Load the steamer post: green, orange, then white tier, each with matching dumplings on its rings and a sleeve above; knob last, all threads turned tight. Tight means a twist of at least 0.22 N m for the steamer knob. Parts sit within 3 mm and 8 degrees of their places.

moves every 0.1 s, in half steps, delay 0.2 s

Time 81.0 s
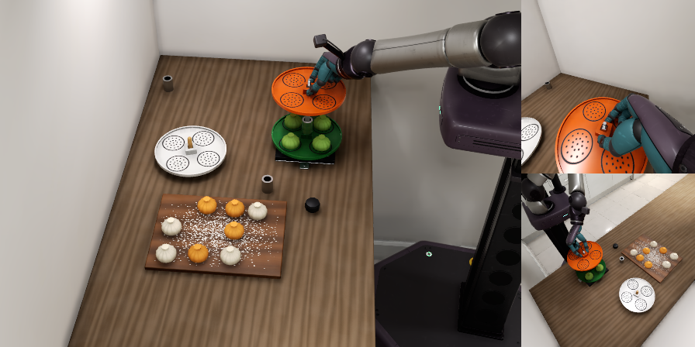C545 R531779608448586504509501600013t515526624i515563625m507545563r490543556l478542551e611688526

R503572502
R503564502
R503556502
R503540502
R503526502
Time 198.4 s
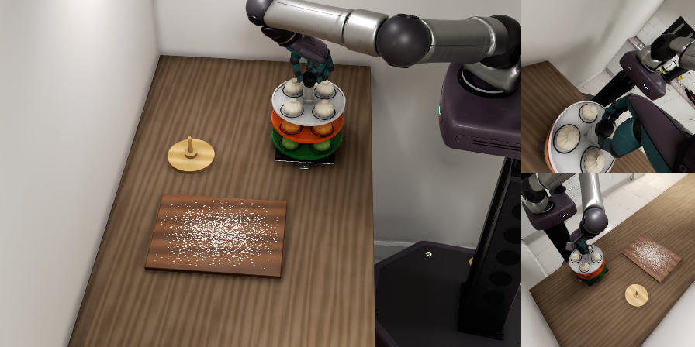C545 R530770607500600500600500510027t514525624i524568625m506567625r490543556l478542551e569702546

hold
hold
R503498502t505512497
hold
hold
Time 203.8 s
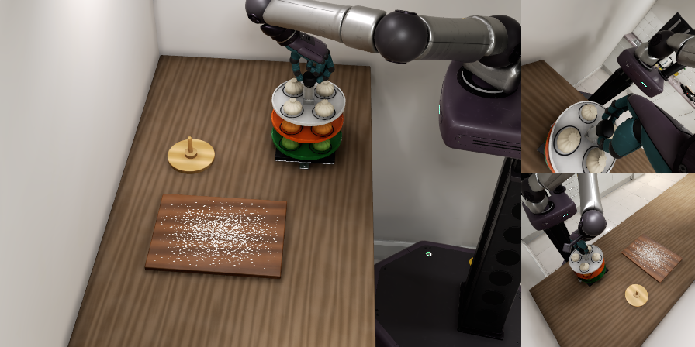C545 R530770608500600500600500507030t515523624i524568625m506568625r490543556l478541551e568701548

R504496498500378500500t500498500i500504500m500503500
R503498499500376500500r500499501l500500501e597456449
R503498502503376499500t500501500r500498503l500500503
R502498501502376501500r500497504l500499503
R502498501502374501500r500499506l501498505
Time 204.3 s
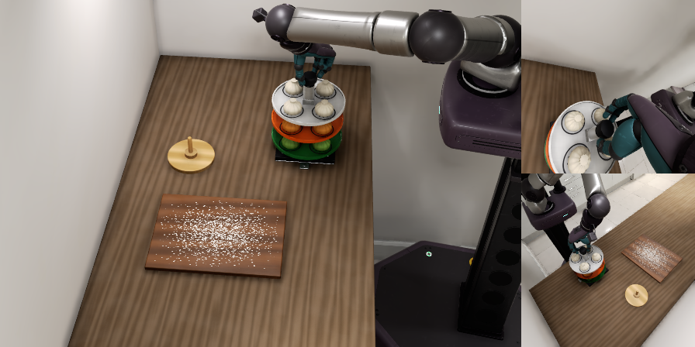C545 R530771608500600499564501577038t514520624i524573625m506573625r490543556l478541551e584693537

R503498502502374501500
R504500500502378501500r500501503l501499504
R504500500502390501500r500500502l500500502
R503500499502410501500r500500502l500500502
R503498499501442503500
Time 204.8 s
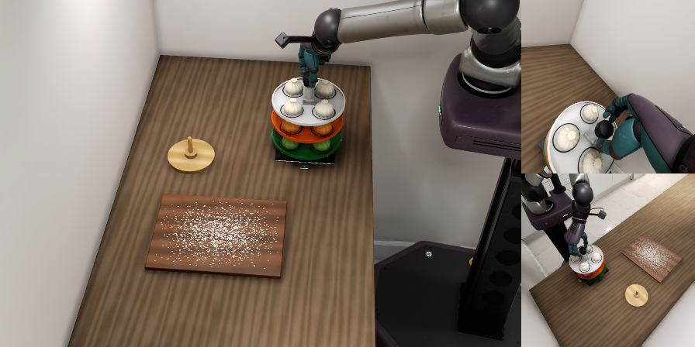C545 R530770608500600499474501597038t515520624i524573625m506573625r490541563l479539557e604675540

hold
Rr500499501
hold
hold
R502500504500508500500t500504500i499495500m501495500
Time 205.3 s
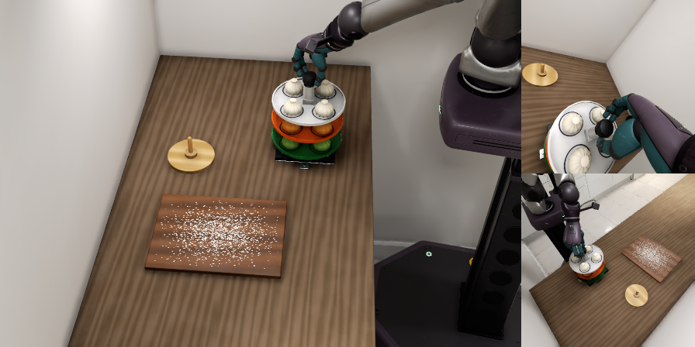C545 R530770608500600500437500577037t515521624i524573625m506573625r490541565l479539559e610664553

R502500504498522499500
R501500503498556499500t500504500i500495500m500495500
R502498501500590500500t500499500i500495500m500495500
R500498500500614500500t501499500i500495500m500495500
R500500500500622500500i500499500m500495500
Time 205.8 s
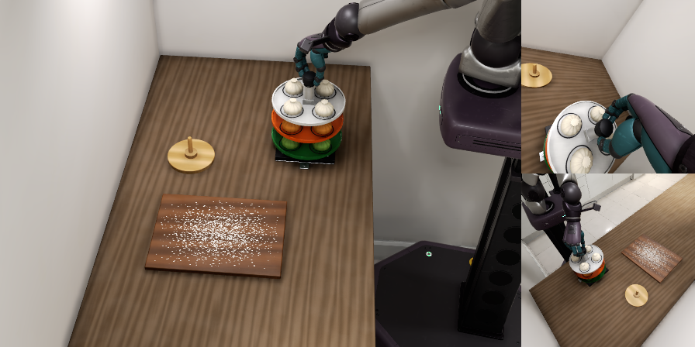C545 R531771608500600499448501585030t514523624i524569625m507568625r490540566l479539559e608667548

R502502501500624500500t502505499i500498499m500498499
R503500502500624500500t501509499i499496499m500496498r500501498l500500499
R503500499498624499500t501513497i499495498m499494497r500500497l501500497
R502500501498624499500i499495499r500500497
R502500501498624499500t501512498r500500497l501501497
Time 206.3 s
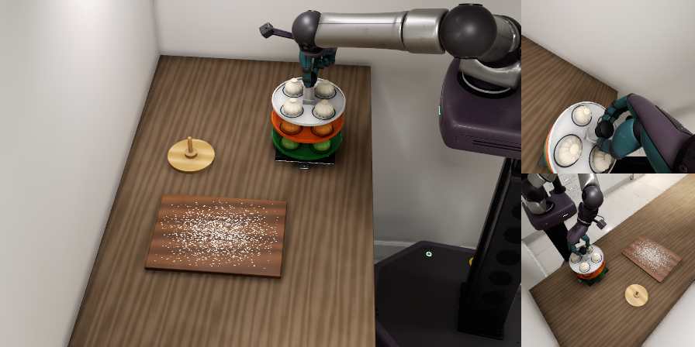C545 R530770608499600500536500593029t514522624i524566625m507566626r490540565l479539559e592690533

R503500502498620499500t501511498r500500497
R503500502498608499500r500500497l500500498
R502500501498590499500t501510498m500493497r500500497l500500498
R502500501497558501500
Rr500501497l500501498
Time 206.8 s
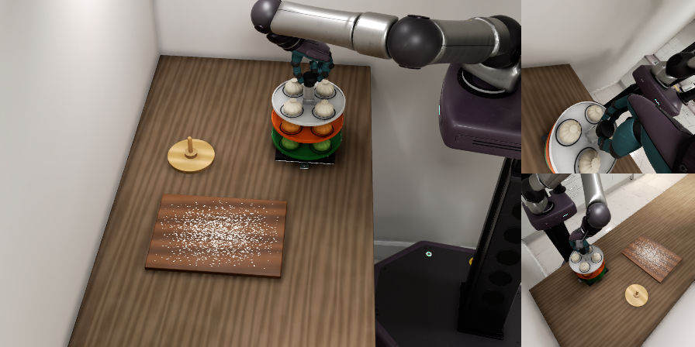C545 R530771608500600501596500527028t514524624i524566625m506567625r490540561l479540555e572700544

hold
hold
R501498503500500500500t501510498r499501499l500501499
hold
hold
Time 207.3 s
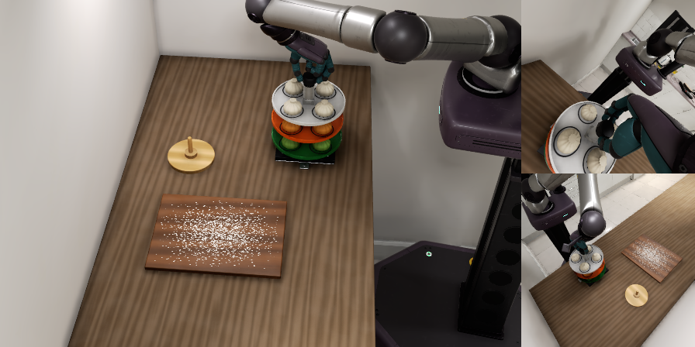C545 R530771608500600500600500502028t514524624i524566626m506567625r491541557l479541552e568701548

R503500502500492500500t500508499i499496499m500494499r500501499
R503500502499478502500t500503500i500499500m500498500r501500500
R502500501499444502500t500499500i500501500m500501500e530494467
R502500501499410502500t500497500i500503500m500503500r500499500
R502500501500386500500t500496500i500504500m500504500
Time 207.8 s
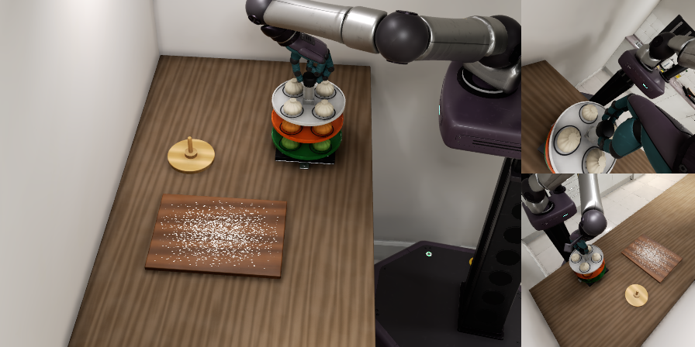C545 R530771608500600500599500510029t514523624i524567626m506567626r490542556l478542551e568701547

R503496502502378501500
R503496502502376501500t500500499i500504500m500503500r500500502l500499501
R503498502502376501500t501501500r500499506
R503498502503376499500r500500504l500498505e600436479
R503498502502374501500r500500503l500499503
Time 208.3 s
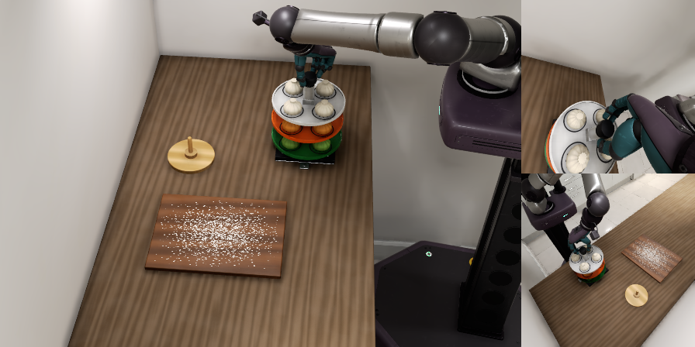C545 R530771608500600499557501582037t514520624i524572626m506572626r490541558l478541552e584694536

R503498502502374501500r500500502
R503500502502378501500r500499503l500500502
R503500499502390501500r500499503
R503498499502410501500
R503498499501442503500r500501502l501499503
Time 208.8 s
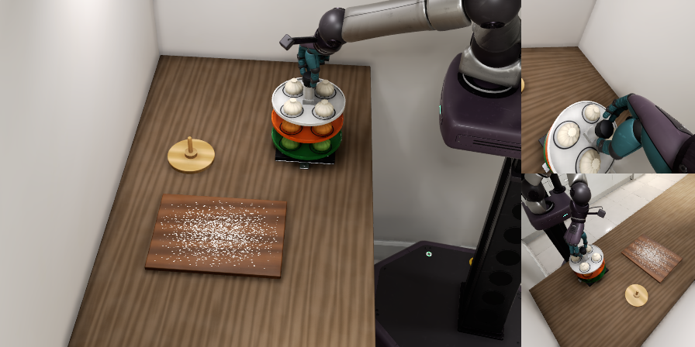C545 R530771608501600499466501594038t515520624i524573626m506573626r490540563l478540556e604675540

hold
Rl501500502
hold
R503498502500500500500
Rt500505500i500494500m500494500
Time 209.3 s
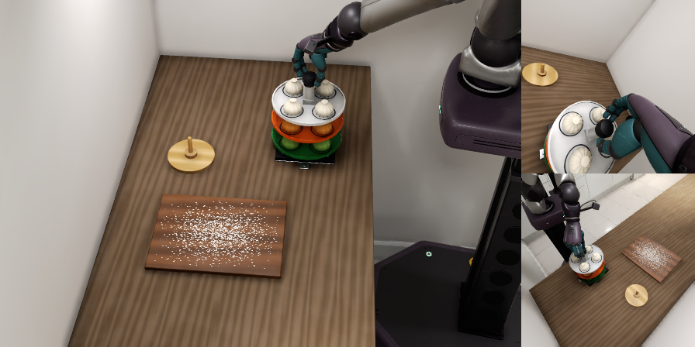C545 R530771608500600500437500577038t515520624i524573626m506573626r490540566l479539560e609664552

R502498504500508500500
R502500501500522500500t500505500i500494500m500494500
R502500501498556499500t500499500i500499500m500494500
R502500501498590499500t501501499i500498499m500498499
R502500501500614500500t502506499i499496499m500498499r500500499l500500499
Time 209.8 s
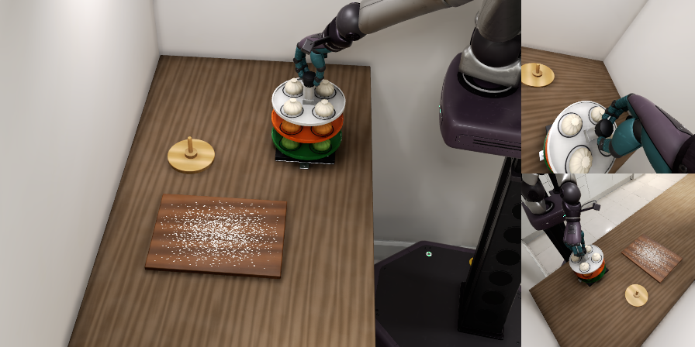C545 R530771608500600500443500582029t514523625i524568626m506567626r490541566l479539560e609665550

R500500500500622500500t502512498i499494499m500497498r500500497l500500497
R502500501500624500500t503514498i499494499m500495498
R501500503500624500500t503512498r500500497l501500497
R501500503500624500500t503512497i499493498m500494498r499500497
R500500504499624497500l500500498
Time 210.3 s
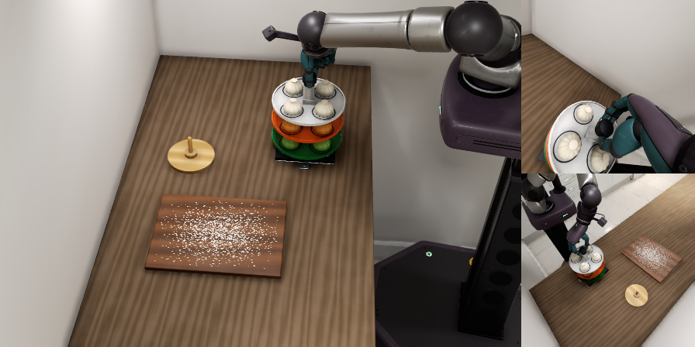C545 R530771607499600500526500596027t513524624i524567626m506566625r491540563l479539557e597687533

R501500505498624499500r500500497l500500498
R501500505498622499500
R501500505498610499500t505512498r500501497l500501498
R501498505498592499500
R501498505498558499500
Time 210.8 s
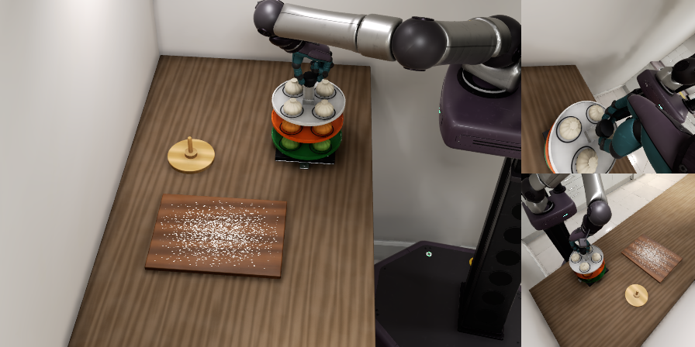C545 R530771607500600501594500535027t513524624i524567625m506566625r490540559l479539554e575700540

Rr500501498l500501498e485496524
R503498507499508502500
hold
Rt505512498r499501499
R503498502500500500500
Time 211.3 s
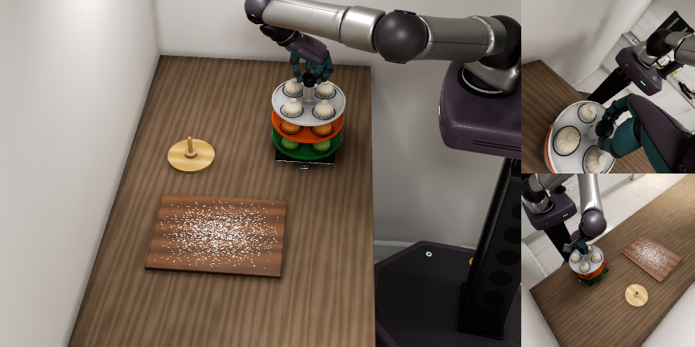C545 R530771607500600500600500502027t513524624i524567625m506566625r490542556l478541551e568701548

hold
hold
hold
R503498502
hold
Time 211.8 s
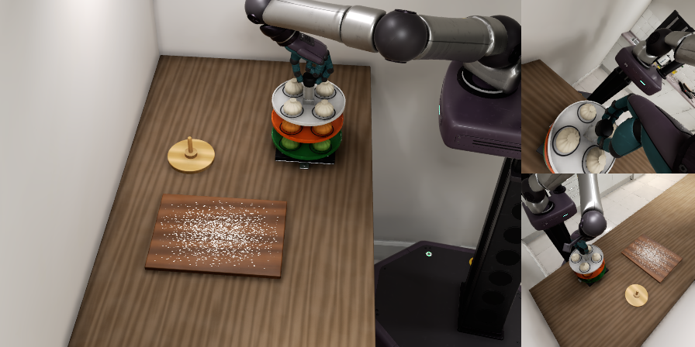C545 R530771607500600500600500502027t515524624i524567625m506566625r489542556l478541551e568701548

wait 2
Rm500495498r500501500
R501500505500492500500t501506499i500497499m500498499
R502500508500480500500t500499500i500501500m500501500r500499500
R502500508500444500500t500497500i500502500m500502500r500499500
R503500507499410502500t500496500i500504500m500504500
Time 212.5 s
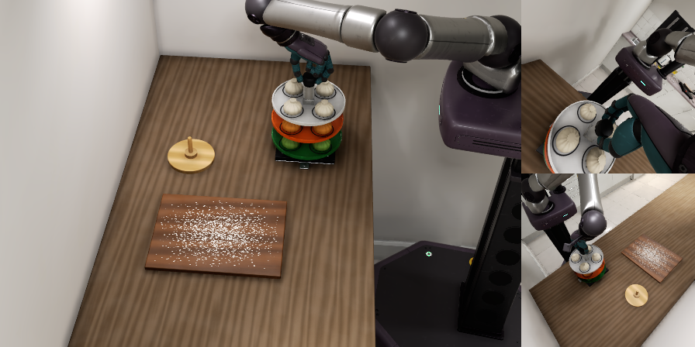C545 R530771607500600500600500503028t515524624i524567625m506566625r490543556l478541551e568701548

R503498502499386502500t500496500i500504500m500503500e575472438
R503498499500378500500t500498500
R502498501502376501500t501500500i500502500m500503500r500499502l500499502
R502498501502376501500t500501500i500501500r500499506l501498505
R502498501502376501500r500499506l500499504
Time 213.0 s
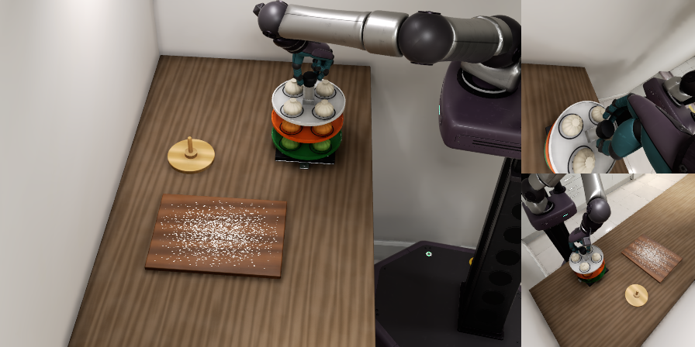C545 R530771608500600499578501563037t515519624i524572625m506571626r490542556l478541551e580695539

R504498500502376501500t500501500r500499503
R503498499502376501500r500500502l500500502
R503498499502378501500r500500502
R502500501502390501500
R503500502499408502500r500500502l501500502
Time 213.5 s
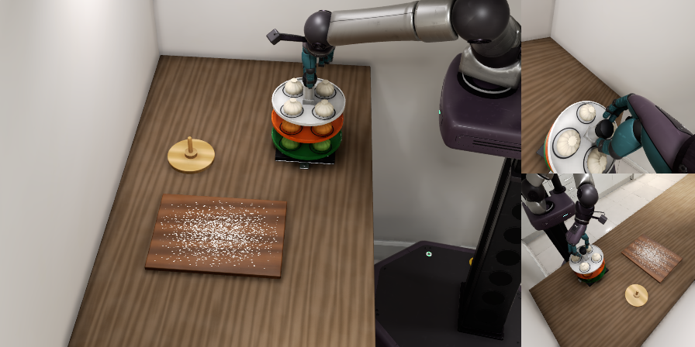C545 R530771608500600499493501600038t515520624i524573625m506573626r490540562l478540556e601679537

R503498499499442502500r500500502
R503498499r500500502
Rl500500501
hold
hold
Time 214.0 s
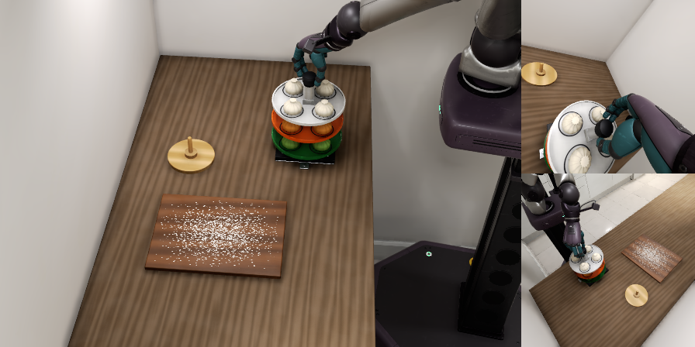C545 R530771608500600500437501578037t515520624i524573625m506573626r490540565l479539558e609664553

R502498504500508500500t500505500i500495500m500494500
R502498504500522500500
R501500503500556500500t500505500i500495500m500494500
R501500503500592500500t500499500i500494500m500494500
R502500501500618500500t501504499i499498499m500498499
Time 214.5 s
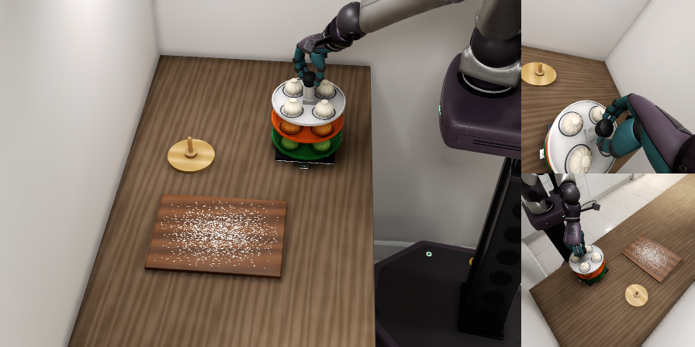C545 R530771608500600500441501580031t515522625i524569626m506569626r490540566l478539559e609665551

R502500501500626500500t502510498i499498499m500497498r500500498l501500499
R503500502500628500500t502514497i499496498m500495497r500500497l501500497
R503500502500628500500
R503500502500628500500i499495499m500494498r500500497l501500497
R502498504498628499500r500500497
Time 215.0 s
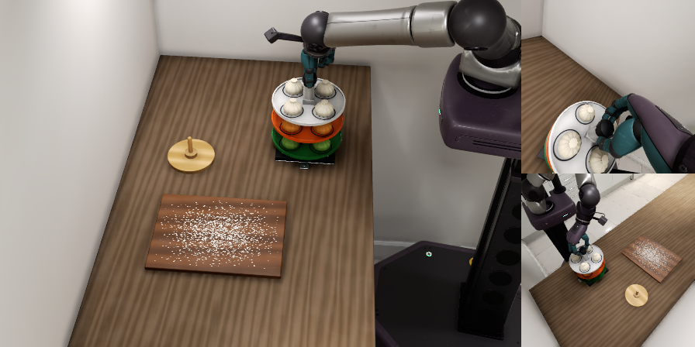C545 R530771608499600500520500598029t515524624i524568625m506567625r490540564l479539558e596686534

R502498504498628499500l500501498
R502498504498626499500r500500497l500500498
R502498504498612499500
R502498504497592501500m499493498r500501497l500501498
R502498504497558501500
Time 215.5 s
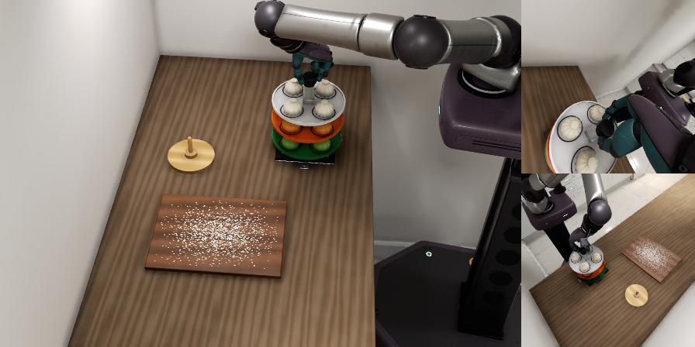C545 R530771607500600501593500538028t514524624i524568625m507568625r490540560l479540554e574699542

R502498504497528501500
Rt503511498r500501498l500501499
hold
hold
Rr499501499
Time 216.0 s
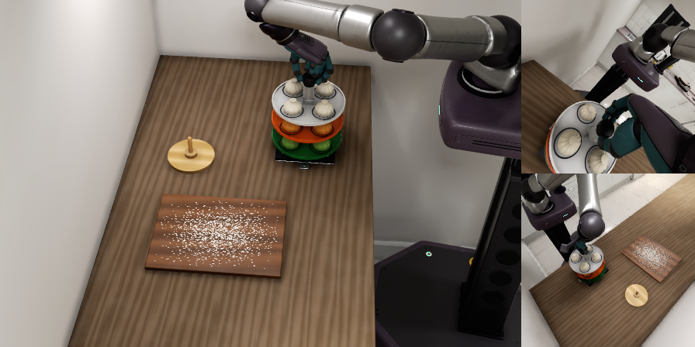C545 R530771607500600500600500495028t514524624i523568625m506567625r490541557l478541552e567701549

Rt502509498i500496499m500495498r500501500
R502498504500494500500t501503500i500499500m500498500
R502498504500480500500t500499500i500501500m500501500r500499500
R502500504500444500500t500497500i500503500m500503500r500499500e528498466
R503500502499406502500t500496500i500504500m500504500
R504498500500382500500t500497500
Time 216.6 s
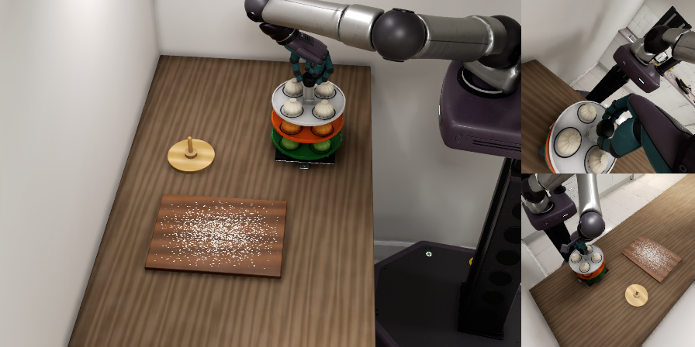C545 R530771608500600500600500500030t515524624i524568625m506568626r490542556l478542551e567701549

R503496499502374501500
R503498499502372501500t501500500m500501500r500500503l501498502e598456443
R502498501502370501500t500501500r500499504l500499503
R503498502502370501500m501501499r499501505l500498506
R503498502502370501500r500499505
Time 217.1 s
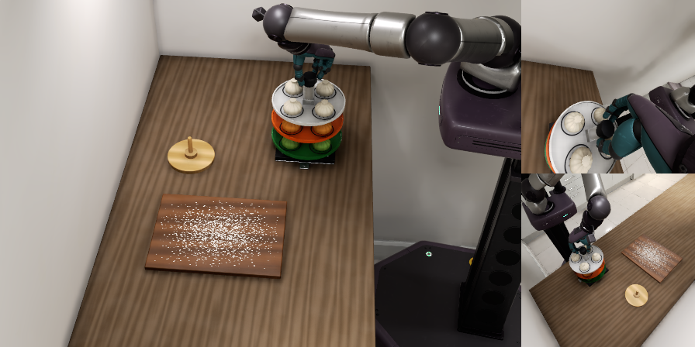C545 R530771608500600499568501574037t515520624i524572625m506572626r490542557l478541552e583694537

R504498500502372501500r500499505l500500503
R503500499502374501500l501500502
R503500499502386501500
R504500500502406501500
R503498499502440501500
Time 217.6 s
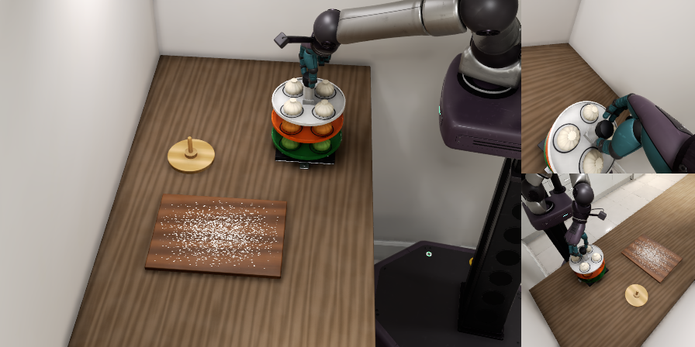C545 R530771608500600499476501597037t515520624i524572625m507573625r490540565l478540558e604676540

Rl500500501
R502498501499492502500r500500501
hold
hold
R503500502500508500500t500505500i500495500m500496500
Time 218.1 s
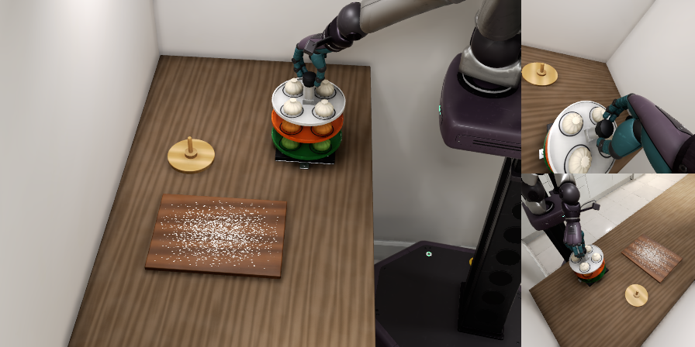C545 R530771608500600500437500577037t515521624i524572625m507573625r490540565l479539559e609664552

R502500501500522500500
R502500501500556500500t500505500i500495500m500496500
R502498501500590500500t501499500i500499500m500496500
R500498500500614500500m500496501
R500500500500622500500i500501500m500496501
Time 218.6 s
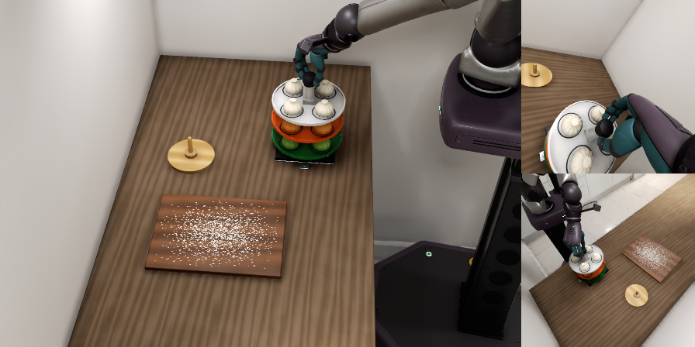C545 R530771608500600500448500585031t514523625i524569626m506569625r490540566l479539560e608668547

R501500503500624500500t501504500i500498500m500499500
R503500502498624499500t501508499i499496499m500497498r500500499l500500499
R503500502498624499500t501512497i499494498m499495497r500500497l501500497
R503500502498624499500t501513497i499494498m499494497
R503500502498624499500i499493499m499493498r500500497l501501497
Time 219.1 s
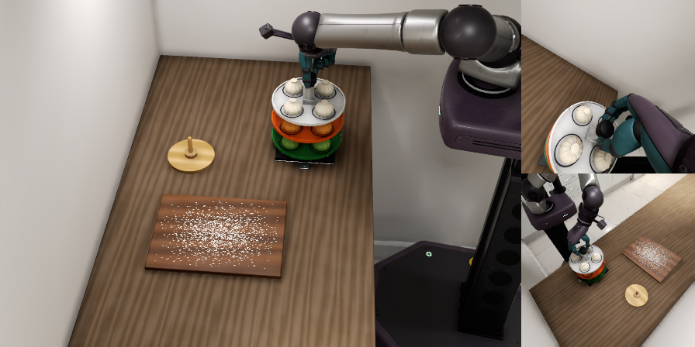C545 R530771608499600500535500594030t515523625i524568626m507568626r490540566l478539559e592690533

R503500502498622499500r500500497l501500498
R503498502498610499500r500500497l500500498
R503498502498590499500r500500497l500500498
R503498502498556499500
Rr500501497l500501498
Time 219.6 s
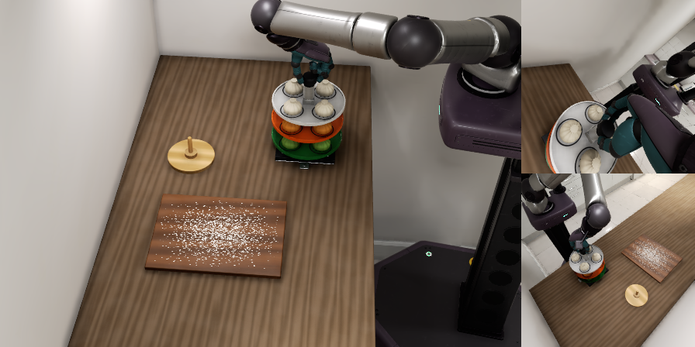C545 R530771608500600501596500527028t514524624i523567626m506568626r490540561l479540555e572701544

R502500501499508502500t502510498i500495499m500494498l500501498
Rt502508499i500496499m500495499
Rm500495498r499501499l500501499
R502498501500498500500t501506499i499497499m500496499
R502500501500492500500t500502500i500499500m500499500r500501500
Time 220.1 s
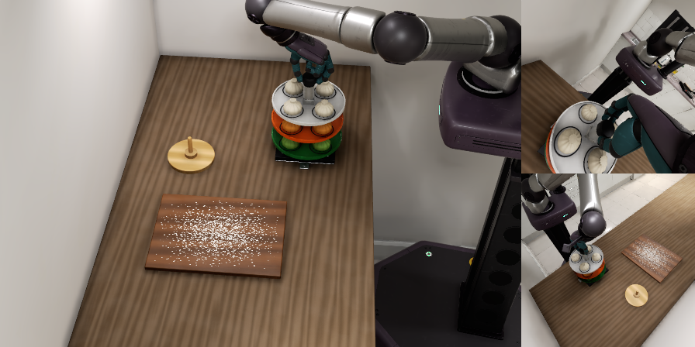C545 R530771608500600500600500502028t514524624i524567626m506568626r490541557l479541552e568702548

R503500502500478500500t500499500i500501500m500501500r501499501l500499501e508504486
R503500502499446502500t500497500i500503500m500503500
R503500502499410502500t500495500i500504500m500504500
R504498500500386500500i500504500
R504496500501378498500t500499500i500504500m500503500r500500502l500500502e587464438
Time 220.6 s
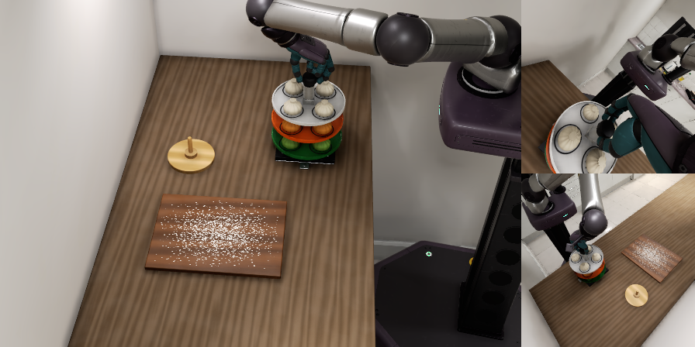C545 R530771608500600500599500516031t515522625i524568626m506569626r491541558l478541552e570701546

R502496501503376499500t500501500i500502500r499500504l500500503
R501498503502376501500m500500499r499499504l500500503
R502498501502374501500r500500502l500500503
R503498502502374501500r500500502
R503498502502376501500r500500502
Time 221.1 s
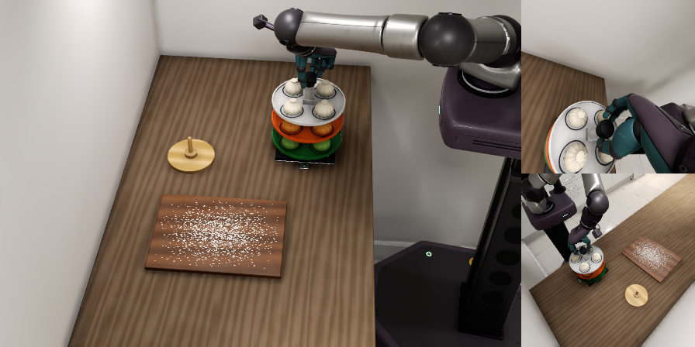C545 R530771608500600499548501587038t515520625i524573626m506573626r490540561l478540555e588692534

R503500502502378501500r500500502l501500501
R503500499502390501500r500500502
R503498499502408501500r500500502l500500501
R503498499501442503500l500499501
hold
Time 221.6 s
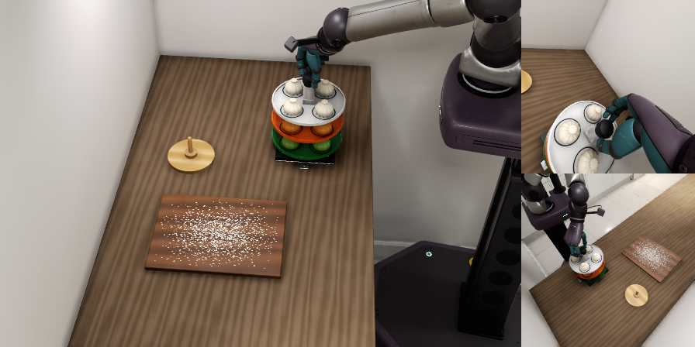C545 R530771608501600500458500591038t515520625i524573626m506573625r490540564l479540558e606671543

hold
Rl501499501
R502498501500500500500
R502498504500502500500t500506500i500493500m500495500
R502498504498508499500
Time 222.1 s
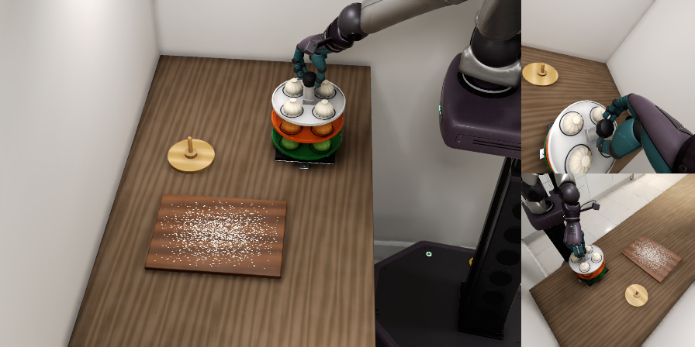C545 R530771607500600500437500577038t515520625i524573626m506573625r490540566l479539559e609664552

R503500502498522499500t500506500i500493500m500495500
R502500501498556499500t500500499i499498499m500495500
R502500501500590500500m500495500
R500500500500612500500m500495500
R500500500500620500500t502506499i500497499m500499499
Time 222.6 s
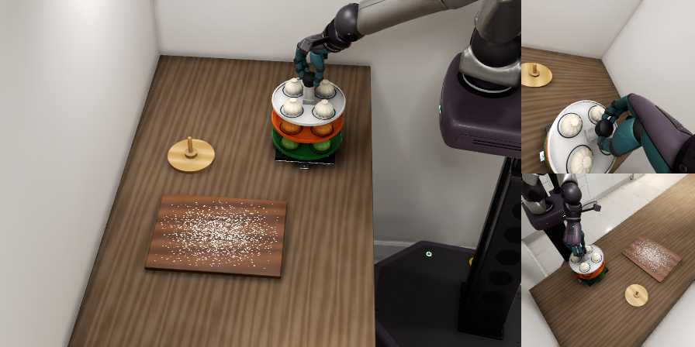C545 R530771608500600499448501586029t514523625i524568626m506567625r490540566l479539560e608668547

R502500501500624500500t502511499i500495499m500497498r500501498l500501498
R502500501500624500500t503515498i499493499m500495497r500500497l500500497
R501500503499626497500r500500497l501500497
R502500504498624499500m500494498r500500497l501500497
R502500504498624499500t503512497r500500497
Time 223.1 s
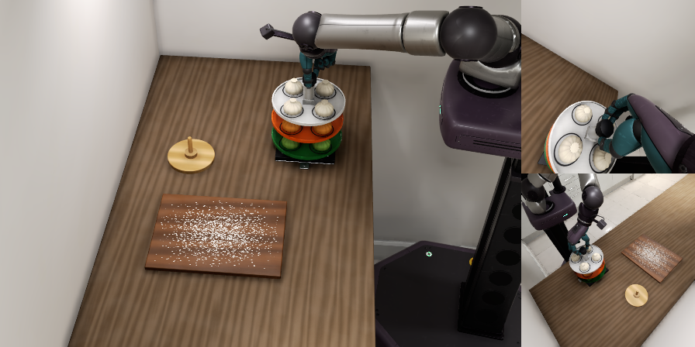C545 R530771607499600500535500594028t513524624i524567625m506566625r490540564l479539558e592691533

R502500504498622499500r500500497l500500498
R502500504498610499500r500500497l500500498e422534562
R501498505498592499500e443514559
R502498504498558499500r500501498l500501498
hold
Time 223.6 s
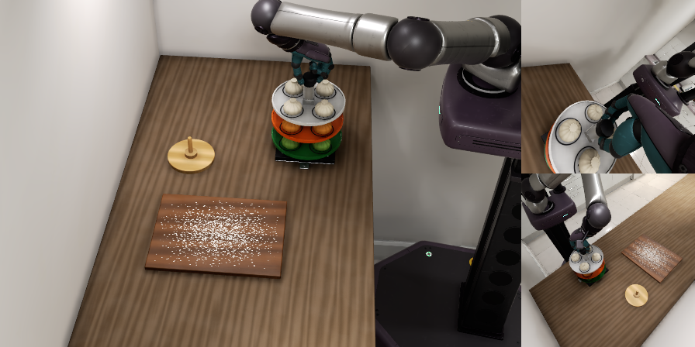C545 R530771607500600500596500528027t513524624i524567626m506566625r491540560l479539554e572701543

hold
R504498505499502502500t504512498r499501498l500501499
hold
hold
R502498504500492500500t503510498i500495499m500495498r500501500
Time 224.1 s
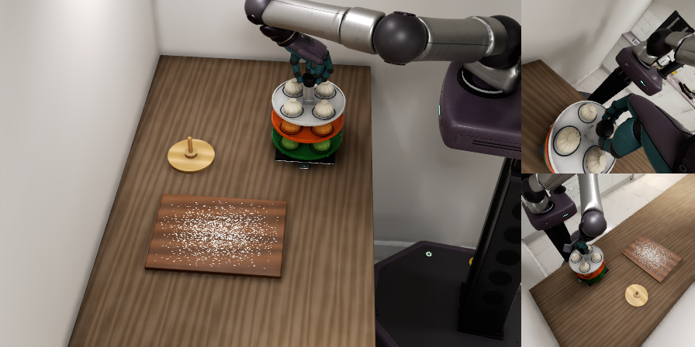C545 R530771607501600500600499502027t513524624i524567626m506566625r490541557l479541552e568702548

R502498504500480500500t501503500i500498500m500499500r501500500
R502500504500446500500t500499500i500501500m500501500
R501500505499412502500t499497500i500503500m500503500r500499500
R502500504499388502500t500495500i500505500m500505500
R503498502500382500500
